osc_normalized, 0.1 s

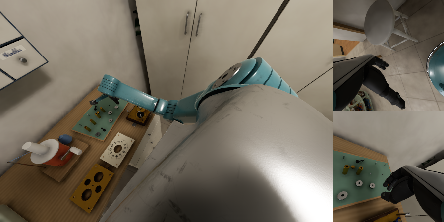R 563 -235 871, 3 0 -100, 88 -48 2, 15, tips 15 32 125, 24 62 126, 6 61 125. L 103 306 611, -63 -10 -77, -52 -68 51, 96, tips 15 12 123, 21 -106 124, 4 -106 125. Base. Camera 104 -59 1362, 31 -46 -83, -83 -56 0

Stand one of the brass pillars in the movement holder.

[0.098, 0.085, -0.002, 0.000, 0.010, 0.106, 0.70, 0.000, 0.000, 0.000, 0.000, 0.000, 0.000, 0.000, 0.000, 0.000, 0.000, 0.000, 0.000, 0.000, 0.000, 0.000, -1.00, 0.000, 0.000, 0.000, 0.000, 0.000, 0.000, 0.000, 0.000, 0.000, 0.000, 0.000, 0.000]
